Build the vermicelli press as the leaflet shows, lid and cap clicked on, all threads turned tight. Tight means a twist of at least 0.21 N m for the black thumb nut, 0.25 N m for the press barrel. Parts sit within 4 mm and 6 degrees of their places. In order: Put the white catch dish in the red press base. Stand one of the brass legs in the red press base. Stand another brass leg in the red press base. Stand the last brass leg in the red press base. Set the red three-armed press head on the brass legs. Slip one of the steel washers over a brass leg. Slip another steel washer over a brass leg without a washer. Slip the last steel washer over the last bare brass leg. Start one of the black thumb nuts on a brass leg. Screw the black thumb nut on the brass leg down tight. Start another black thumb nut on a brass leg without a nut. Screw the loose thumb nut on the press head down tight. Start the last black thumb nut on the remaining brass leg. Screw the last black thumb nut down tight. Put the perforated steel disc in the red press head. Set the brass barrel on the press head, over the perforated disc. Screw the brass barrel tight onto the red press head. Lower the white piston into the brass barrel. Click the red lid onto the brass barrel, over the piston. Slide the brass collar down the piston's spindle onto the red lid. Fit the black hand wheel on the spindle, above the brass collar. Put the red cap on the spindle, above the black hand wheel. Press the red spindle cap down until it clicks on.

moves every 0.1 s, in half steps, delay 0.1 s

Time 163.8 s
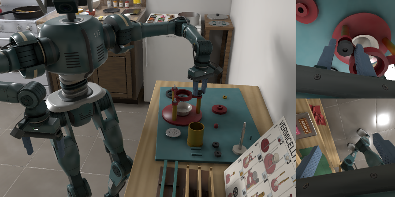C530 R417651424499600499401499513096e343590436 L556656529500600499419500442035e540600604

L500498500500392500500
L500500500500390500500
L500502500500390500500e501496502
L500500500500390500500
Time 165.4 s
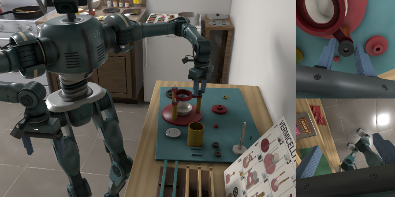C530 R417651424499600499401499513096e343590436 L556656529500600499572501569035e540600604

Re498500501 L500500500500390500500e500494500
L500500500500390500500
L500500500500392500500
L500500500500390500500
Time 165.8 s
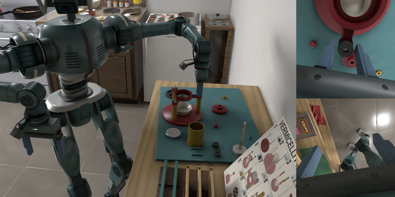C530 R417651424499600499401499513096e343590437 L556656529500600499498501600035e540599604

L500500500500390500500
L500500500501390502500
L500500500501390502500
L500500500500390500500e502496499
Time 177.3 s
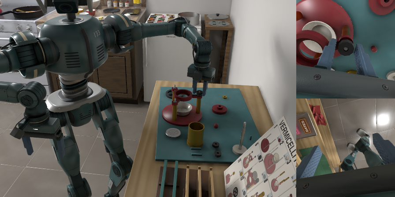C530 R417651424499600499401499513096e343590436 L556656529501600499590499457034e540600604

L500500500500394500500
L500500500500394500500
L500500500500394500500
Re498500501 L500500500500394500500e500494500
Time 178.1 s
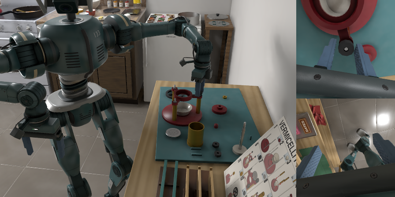C530 R417651424499600499401499513096e343590437 L556656529500600499544501590033e540600604

L500500500500540500500
L500500500500584500500
L500500500500604500500
L499500498500606500500
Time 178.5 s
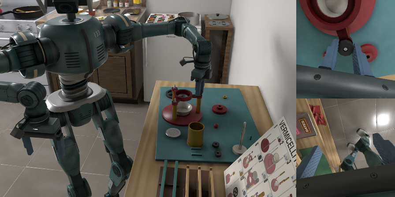C530 R417651424499600499401499513096e343590437 L556656529500600499562500578026e540600604

L499500498500606500500
Re498500501 L499500498500606500500e500494500
L499500498500606500500
L499500498500606500500
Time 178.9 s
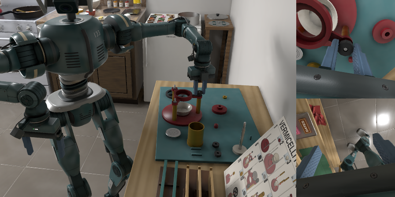C530 R417651424499600499401499513096e343590437 L556656530500600499599500511026e540600604

L499500498500606500500
L499500498500606500500
L497500499500606500500
L497500499500606500500
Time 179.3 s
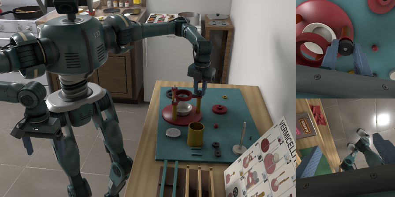C530 R417651424499600499401499513096e343590437 L556656529501600499577499436026e540600604

L497500499500606500500e502496499
Re502506499 L497500499500606500500
L497500499500606500500
L497500499500606500500
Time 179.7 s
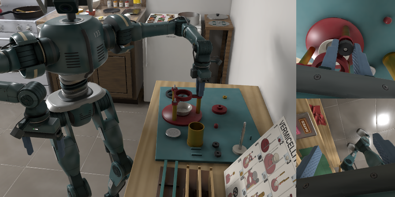C530 R417651424499600499401499513096e343590436 L556656529501600499509499400026e540600604

L497500499500606500500e502496499
L497500499500606500500
L497500499500606500500
L498500501500600500510
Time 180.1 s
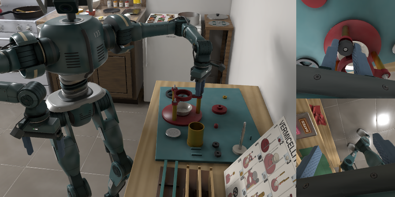C530 R417651424499600499401499513096e343590436 L556656529501600499435500424026e540600604

L498500501501562502509
hold
L500500500500504500500
hold
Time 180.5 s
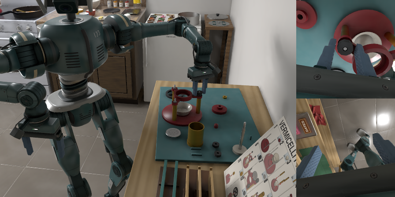C530 R417651424499600499401499513096e343590436 L556656529500600499407500462035e540600604

hold
hold
hold
L500500500500452500500
L500500500500406500500
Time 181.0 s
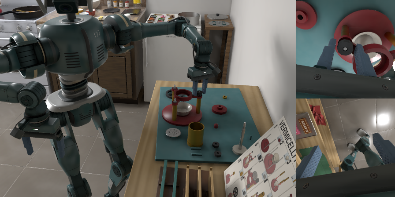C530 R417651424499600499401499513096e343590436 L556656529500600499409500459035e540600604

L500500500500390500500e502496499
L500500500500390500500
L500500500500390500500
L500500500500388500500
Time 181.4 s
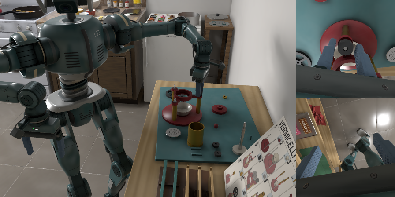C530 R417651424499600499401499513096e343590436 L556656529500600499467499406035e540600604

L500500500500388500500
L500500500500388500500
Re498500501 L500500500500388500500e500494500
L500500500500388500500
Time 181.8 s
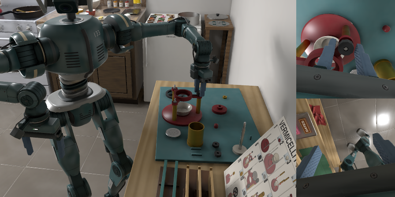C530 R417651424499600499401499513096e343590436 L556656529501600499548499413035e540600604

L500498500500390500500
L500500500500388500500
L500500500500388500500
L500500500500388500500
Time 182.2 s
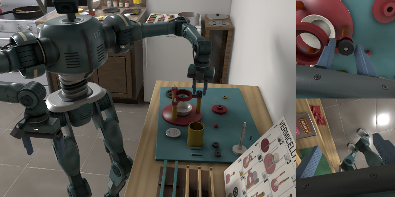C530 R417651424499600499401499513096e343590437 L556656529500600499597499477035e540600604

L500500500500390500500
L500500500500388500500e501496502
L500500500500390500500
L500500500500390500500
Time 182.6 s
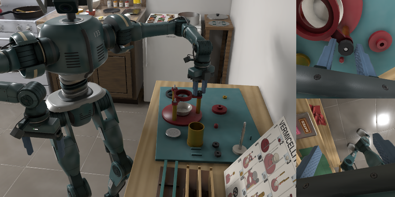C530 R417651424499600499401499513096e343590436 L556656529500600499583500556035e540600604

L500500500500388500500
L500500500500388500500
L500500500500390500500
L500500500500398500481e502496499
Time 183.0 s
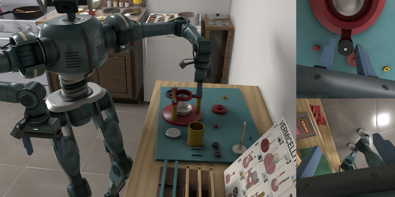C530 R417651424499600499401499513096e343590436 L556656529500600499513501599035e540600604

Re502510499 L500500500500436500500
L500500500500482500500
L500500500500542500500
L500500500500588500500e502494499
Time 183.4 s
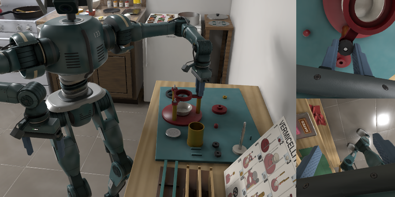C530 R417651424499600499401499513096e343591436 L556656529500600499480501598026e540600604

L500500500500608500500
L500500500500612500500
L500500500500612500500
L500500500500610500500
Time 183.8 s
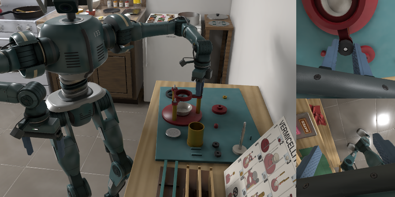C530 R417651424499600499401499513096e343591436 L556656529500600499557501583025e540600604

L499500498500610500500
L499500498500612500500
L499500498500612500500e502496499
L499500498500610500500
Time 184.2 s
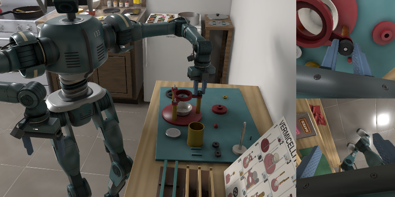C530 R417651424499600499401499513096e343591436 L556656530500600499599500514025e540600604

L499500498500610500500
L499500498500612500500
L499500498498614501500
L497500499498612501500
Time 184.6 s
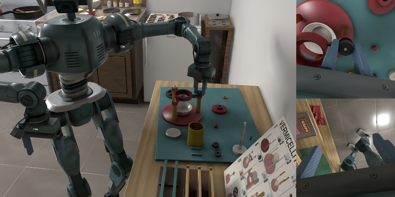C530 R417651424499600499401499513096e343590436 L556656529501600499577499436025e540600604

Re498500501 L497500499500610500500e500494500
L497500499500610500500
L497500499500610500500
L497500499500612500500
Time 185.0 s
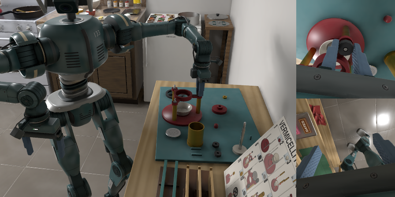C530 R417651424499600499401499513096e343590436 L556656529501600499505499400025e540599604

L497500499500612500500
L497500499501612502500
L497500499501610502500
L498498501500604500510
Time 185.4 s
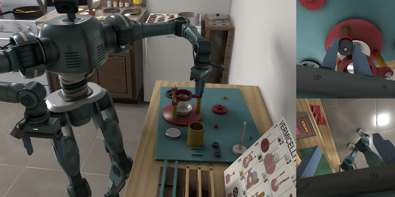C530 R417651424499600499401499513096e343590436 L556656529500600499430500429025e540600604

L498498501500566500509
L500500500500524500500
hold
hold
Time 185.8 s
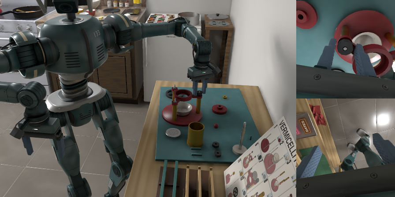C530 R417651424499600499401499513096e343590436 L556656529501600499408500462034e540600604

hold
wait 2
L500500500500456500500e501494502
L500500500500412500500
L500498500500396500500
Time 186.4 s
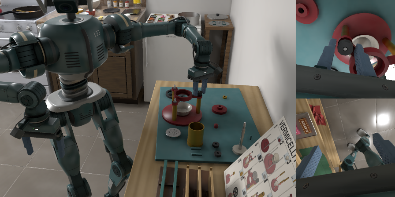C530 R417651424499600499401499513096e343590436 L556656529501600499419500442034e540600604

L498500501500394500500
L500500500500394500500
L500500500500392500500
Re498500501 L500500500500392500500e500494500
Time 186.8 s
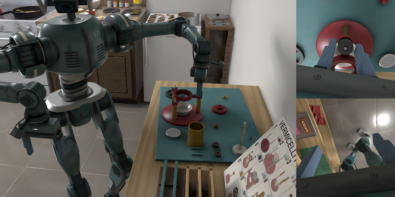C530 R417651424499600499401499513096e343590436 L556656529501600499484499401034e540600604

L500500500500394500500
L500500500498394501500
L500502500500394500500
L500500500500392500500
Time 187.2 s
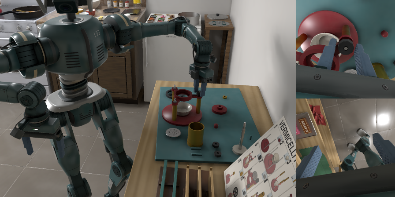C530 R417651424499600499401499513096e343590436 L556656529500600499560499420034e540600604

L500498500500392500500
L501500502500394500500
L500500500500394500500e501496502
L500500500500392500500
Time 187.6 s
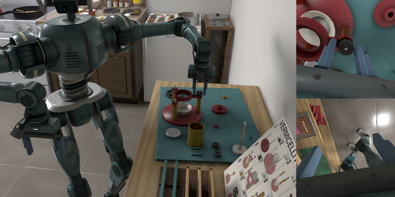C530 R417651424499600499401499513096e343590436 L556656529500600499599500487034e540600604

L500500500500392500500
L500502500500394500500
L500500500500394500500
L500498500500394500500
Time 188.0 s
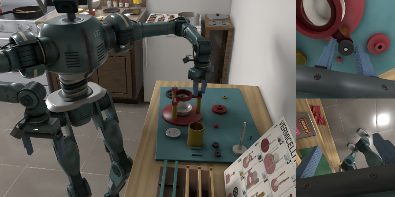C530 R417651424499600499401499513096e343590436 L556656529500600499578500562034e540600604

Re498500501 L500500500500402500465e500494500
L500502500500438500500
L500498500500482500500
L500498500500538500500
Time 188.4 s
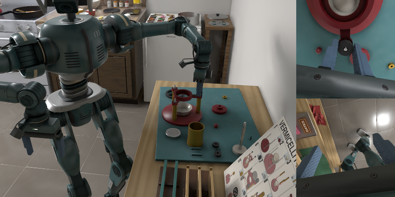C530 R417651424499600499401499513096e343590436 L556656529500600499532501595027e540599604

L500498500500580500500
L500498500500598500500
L499498498500602500500
L499498498500600500500
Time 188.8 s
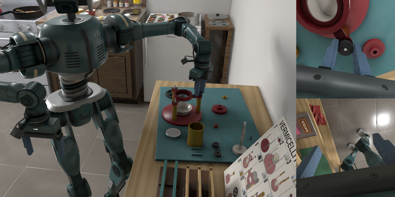C530 R417651424499600499401499513096e343590436 L556656530500600499579500562026e540600604

L499498498500600500500
L499498498500600500500
L499498498500602500500
Re498500501 L499498498500600500500e500494500
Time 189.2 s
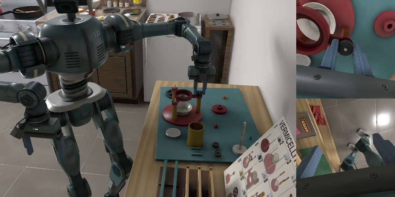C530 R417651424499600499401499513096e343590436 L556656530500600499600500492026e540600604

L499498498500600500500
L499498498500600500500
L497498499500600500500
L497498499500602500500
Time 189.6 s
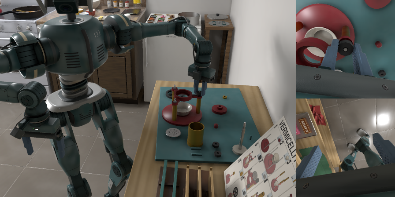C530 R417651424499600499401499513096e343590437 L556656529500600499567499426026e540600604

L497498499500602500500
L497498499500602500500
L497498499500594500500e501494502
L497498499500560500500
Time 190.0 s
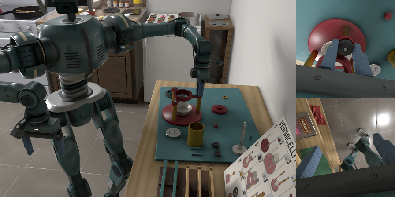C530 R417651424499600499401499513096e343590436 L556656529501600499499499400027e540600604

L500498500500524500500
hold
hold
L500498500500542500500
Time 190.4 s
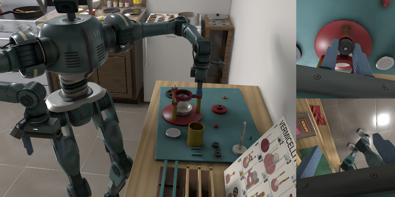C530 R417651424499600499401499513096e343590436 L556656529501600499481499402026e540599604

L500498500500576500500
L500498500500556500500
L500498500500522500500
hold
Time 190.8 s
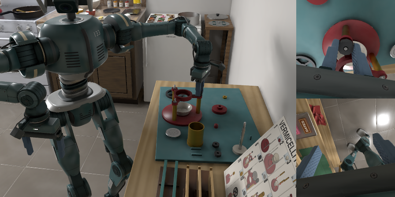C530 R417651424499600499401499513096e343590436 L556656529501600499448500414025e540600604

hold
hold
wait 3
L500498500500502500510
hold
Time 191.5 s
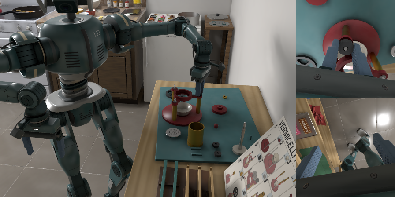C530 R417651424499600499401499513096e343590436 L556656529501600499448499415026e540600604

hold
hold
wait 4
L500502500
hold
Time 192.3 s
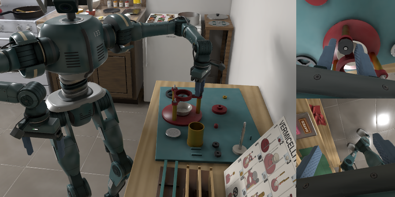C530 R417651424499600499401499513096e343590436 L556656529501600499447499415035e540600604

hold
hold
L499476498
L501456493500496500509
L505458470500486500500
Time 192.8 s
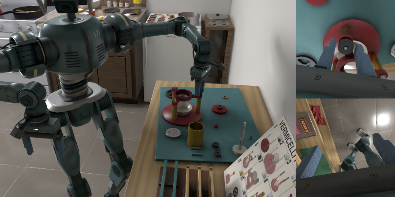C530 R417651424499600499401499513096e343590436 L556654529500600499447499415035e540599604

L509476445500476500500
Re498500501 L512500428500468500500e518492432
L514518420500466500500
L514528420500464500500
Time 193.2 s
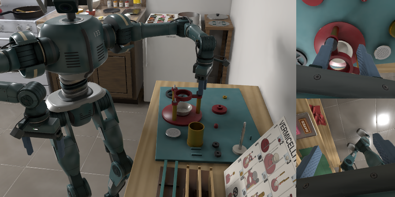C530 R417651424499600499401499513096e343590437 L557649519500600499462499408044e543598594

L513534423500464500500
L513538423499466498500
L513540423499466498500
L511540424497464499500
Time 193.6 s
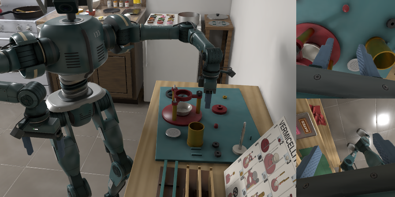C530 R417651424499600499401499513096e343590437 L560656502500600499487499401044e545600576

L511540424497464499500
L514540424499466498500
L512542425500466500500
L512544428499468498500
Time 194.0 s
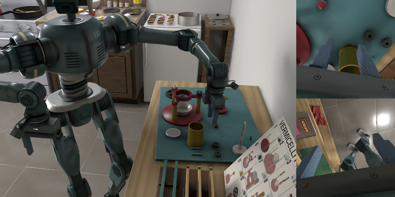C530 R417651424499600499401499513096e343590437 L563665485500600499514499401044e542604558

L510544438499474498500
L507540458497484499500
L505534479
L503522494
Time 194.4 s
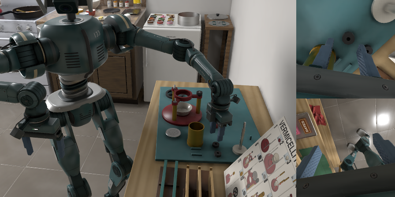C530 R417651424499600499401499513096e343590437 L564674472500600499533499406044e536609542

L502508499
hold
hold
hold
L500516500500494500500
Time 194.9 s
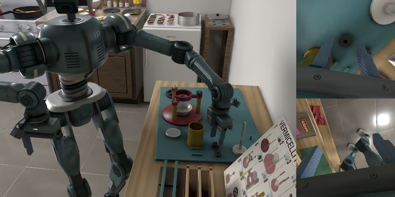C530 R417651424499600499401499513096e343590437 L565677471500600498533498406044e535610541

L500530500502488499500
L500536500502490499500
L500530500500496500500
L498518501
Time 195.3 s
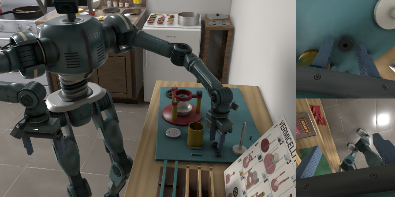C530 R417651424499600499401499513096e343590437 L565682471501600499539499408044e534612539

L500506500
hold
L500500500500500500460
L499500498500500500460
